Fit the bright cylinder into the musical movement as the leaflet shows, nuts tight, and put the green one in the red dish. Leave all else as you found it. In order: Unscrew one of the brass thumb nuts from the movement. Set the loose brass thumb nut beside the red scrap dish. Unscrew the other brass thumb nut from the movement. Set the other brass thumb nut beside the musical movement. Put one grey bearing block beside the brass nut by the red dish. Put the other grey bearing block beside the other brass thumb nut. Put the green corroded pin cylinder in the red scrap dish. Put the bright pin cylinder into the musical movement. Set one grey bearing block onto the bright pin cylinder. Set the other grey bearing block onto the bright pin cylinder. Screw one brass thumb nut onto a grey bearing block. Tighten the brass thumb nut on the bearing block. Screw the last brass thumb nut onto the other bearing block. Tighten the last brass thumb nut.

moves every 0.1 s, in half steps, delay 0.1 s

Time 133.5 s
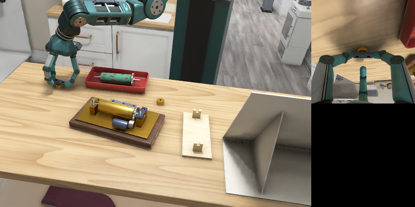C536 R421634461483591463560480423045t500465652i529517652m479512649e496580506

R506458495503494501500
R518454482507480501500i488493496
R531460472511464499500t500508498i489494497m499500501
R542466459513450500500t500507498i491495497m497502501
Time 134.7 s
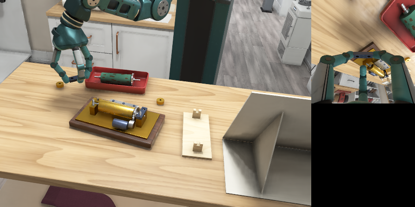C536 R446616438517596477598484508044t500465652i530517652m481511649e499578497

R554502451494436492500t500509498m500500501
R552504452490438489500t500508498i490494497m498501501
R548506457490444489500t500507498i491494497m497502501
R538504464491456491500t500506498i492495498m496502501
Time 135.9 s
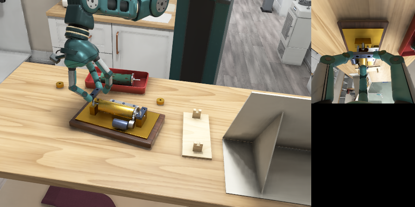C536 R462617424538591487571480567044t500466652i530517652m482511649e497572491

R503528501t500507499i491494498
R500524500t500506499i493495498m496502501
R500524500t500505499i494496499m496502501
R500524500t500504499i496497499m495503502
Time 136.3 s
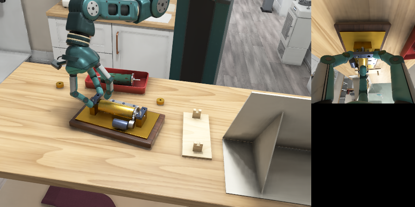C536 R463622424539591487571480567047t500465653i530517653m478513651e498573491

R500516500i497497499
Rt500503499m497502501
Ri496497499
Rt500505498i494496498m501500499
Rt500505499m502499499
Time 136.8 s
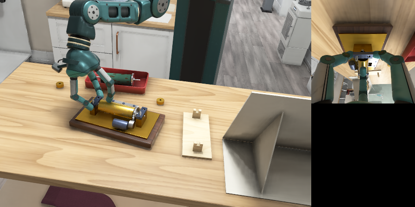C536 R463624424538591487571480567050t500465652i530517653m474515652e498573492

R500506500502498499500t500501500i498499500m501499500
R500504500t500499500i501500500m499501500
Rt500498500i502501500m498501501
R500500500t500498500i502501500m497502501
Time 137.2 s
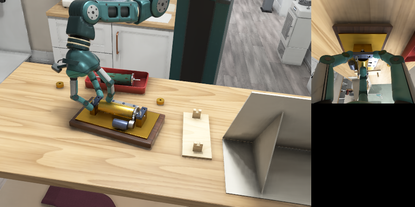C536 R463624424539591488570479568051t500464653i531518653m475514651e497573491

R500478500t500497500i502501500m497502500
R504458503501502502500t500495500i504502500m493504500
R518454509503504505500m493504500
R540468518504504509500t500499500m494504501
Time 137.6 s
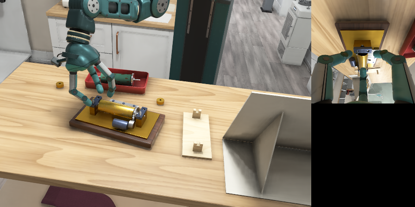C536 R464617425537592488572480567061t500459653i534520653m469518652e499574492

R566488530507506514500
R585506543511510519500m498501500
R596520547512512521500
R596528547511512522500
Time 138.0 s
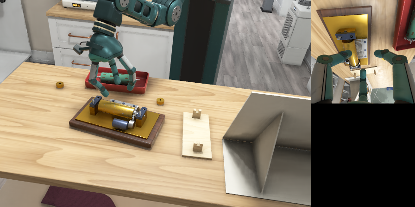C536 R480616432524597492578486560064t500459653i535520653m466520652e514585499

R593536546511510522500
R589542546510510520500
R585546543509510518500
R577548538509510518500
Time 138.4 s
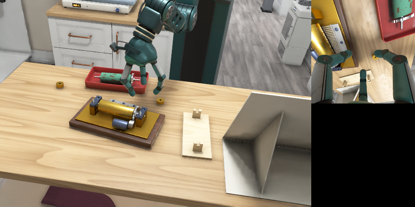C536 R499624442508600497585495553065t500459653i535520653m465520652e529592511

R561540530507508514500
R544530521504504509500
R523516511503502505500
hold
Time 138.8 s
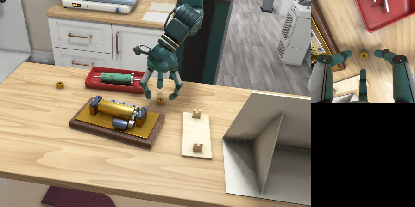C536 R508630446500600500587500550065t500459653i535520653m465520652e534594517

hold
hold
R500520500t500506500i495497500m505497500
R500536500499500498500t500511500i490494500m509495500
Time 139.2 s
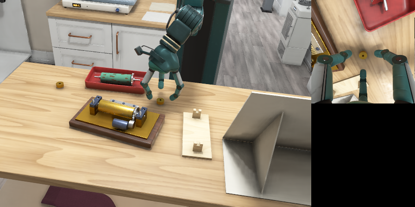C536 R508631446500600500587500550063t500460653i535520653m466520652e534594517

R499540503t500512500i489494500m510494500
R498534501t500505499i494496498m506497499
R500522500t500517494i479488491m521488492
Rt500502500i498499500m502499500
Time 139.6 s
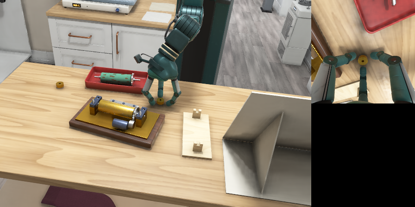C536 R508638447501600500587499549036t500473651i522513651m478513651e534595519

Rt500511497i487493495m512493495
Rt500493503i508505504m492505504
Rt500498502i503502503m497502503
Rt500497501i503502502m496502502
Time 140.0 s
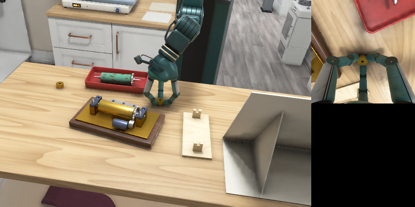C536 R508638447500600500587500549031t500475652i520512651m480512652e534595519

Rt500504499i495497498m504497498
Rt500508497i490494495m510494495
Rt500508497i490494496m510494496
Rt500497502i504503503m496503503
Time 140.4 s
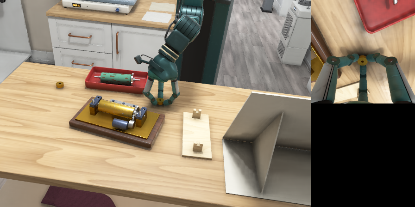C536 R508638447500600500587500549021t500480651i515509650m484509649e534595519

Rt500499501i502501502m498501502
Rt500503499i497498499m502499499
R499498498t500508497i490494496m509495496
R499480498i491495496m509495496
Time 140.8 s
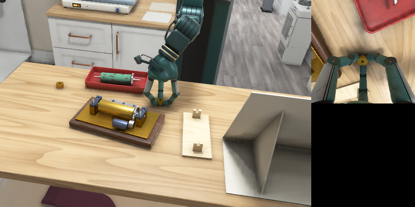C536 R508638447500600500587500549021t500480651i515509651m484509650e534595519

R497458495
R491450478500502500500t500506498
R483452460
R475454439500504500500
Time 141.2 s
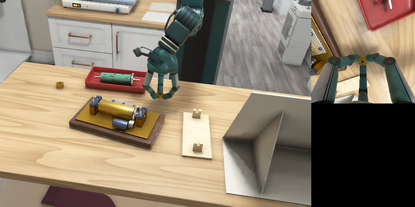C536 R506628442500600500587500549020t500480651i515509651m484509650e533593512

R469456422500506500500
R466460412500506500500
R463466411501506502500
R463474411501506502500
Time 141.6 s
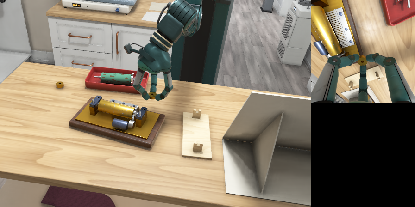C536 R499619425500600500589500545020t500480651i515509651m484509650e528585494

R466482416500506500500
R474488433
R482494453498504501500
R490498476
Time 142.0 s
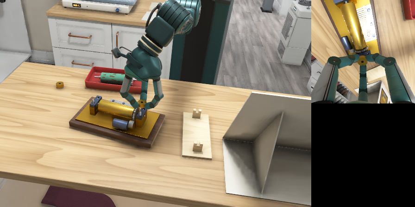C536 R493616412501600501591499542020t500480651i515509651m484509650e524577482

hold
hold
hold
R501514502
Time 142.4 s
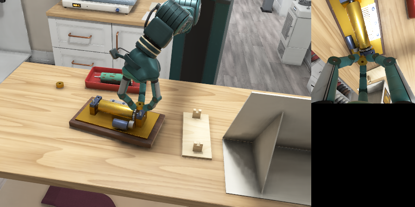C536 R493616410500600500591500541020t500480651i515509651m484509650e524575479

R503524501
R503528501
R500524500498506501500
R500516500498536501500
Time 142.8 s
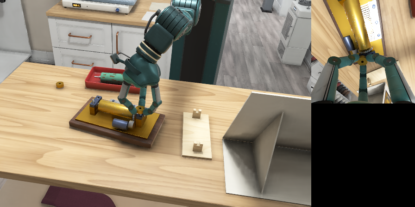C536 R493621410500600500592500540020t500480651i515509651m484509650e524576480

R500508500500570500500
R500504500502586499500
R500504500502584499500
R498504501500554500500
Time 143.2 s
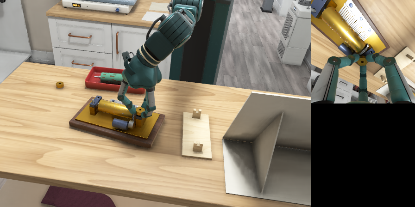C536 R493621410500600500599500486020t500480651i515509651m484509650e524568472

R498504501500522500500t500506497i494495497m506496497
hold
hold
Rt500505498i495496498m505496498
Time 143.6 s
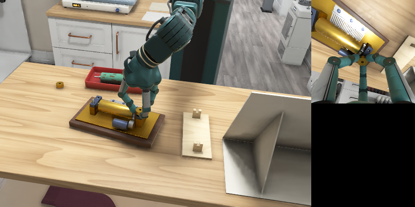C536 R493621410500600500597500477020t500480651i515509651m484509651e524566471

Rt500502499i498499499m502498499
Rt500499500i501500500m499500500
hold
Rt500498500i502501500m498501500
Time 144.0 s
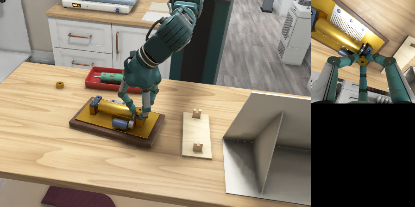C536 R493621410500600500597500477023t500479651i516509651m483510651e524566471

Rt500497500i502501500m498501500
Rt500494500i506503500m495503500
R500502500t500486501i512507501m489507501
Rt500487501i512507501m489506501
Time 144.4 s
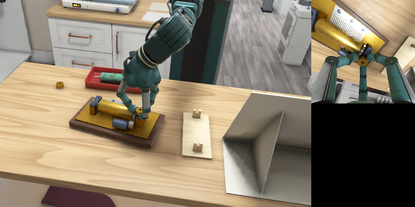C536 R493621410500600500597500477031t500475651i519511651m480512651e524566471

Rt500491501i509505501
Rt500497501i505503501m496502501
hold
R500502500500496500500
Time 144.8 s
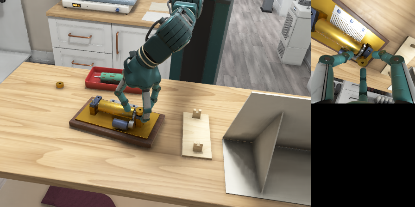C536 R493621410500600500597500477054t500464653i530517652m470517652e524566471

R500502500500468500500
R501502502501438502500m499500500
R506498530509448505500
R507496556516478510500
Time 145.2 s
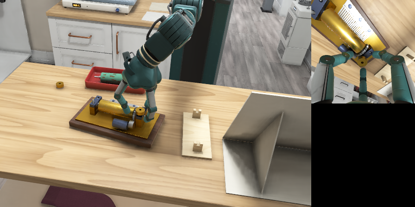C536 R493621411499600501600501505055t500464653i531518653m469518653e524570474

R487498528513496509500
R457502481
R435502476501500502500
R428504499
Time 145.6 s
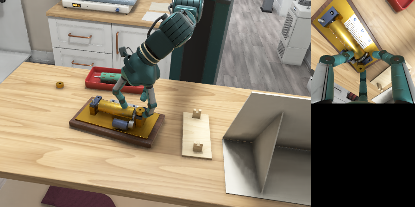C536 R487620414494599508599505510060t500464653i531518653m463521653e523570475

R476504492m507496499
R540500467m507496499
R569498495m502499500
R561502548
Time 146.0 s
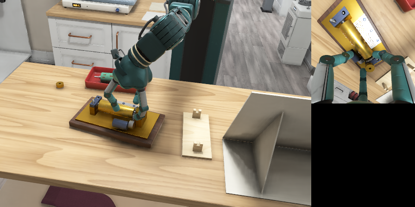C536 R490620412494599508599505510055t500464653i531518653m470518653e524569473

R513506536
R463504489
R430502480
R425504501
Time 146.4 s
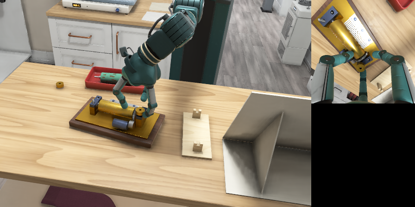C536 R487620414494600508599505510060t500464653i531518653m463522654e523571475

R478504491m507496498
R542500468m506497499
R570498497m501499500
R558502550
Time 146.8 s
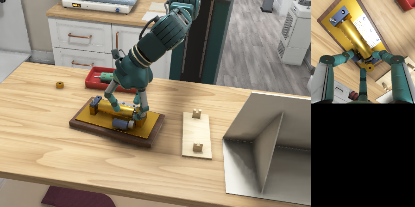C536 R490620412494599508599505510055t500464653i531518653m469518652e524569473

R511506537
R463504489
R432504480
R427504500
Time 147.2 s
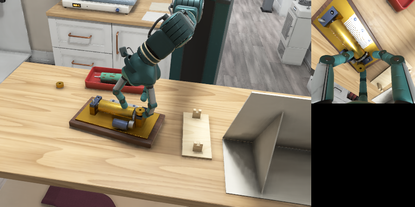C536 R487620414494600508599505510060t500464653i531518653m463521654e523570475

R478504491m507496498
R541500469
R570498497
R558502550m500500501
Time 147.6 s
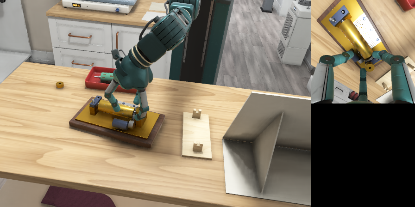C536 R490620412494599508599505510055t500464653i531518653m469518652e524569473

R511506537m500500501
R462504490
R430504480
R427504500
